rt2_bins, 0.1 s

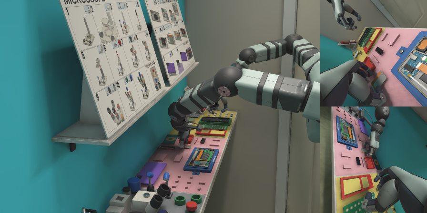R 472 -275 86, 0 0 -100, 81 58 0, 18, tips 13 18 91, 14 61 91, 5 36 62, -8 34 55. L 572 -85 11, 11 -2 -99, 0 100 -2, 20, tips 14 -17 91, 14 -62 91, 5 -36 62, -8 -34 55. Base. Camera 210 1266 591, 31 -91 -28, -95 -31 -5

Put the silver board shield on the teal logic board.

0 128 128 128 128 128 128 197 128 128 128 128 128 128 128 128 128 128 128 128 128 128 127 128 128 128 193 128 128 128 128 128 128 128 128 128 128 128 128 128 128 128
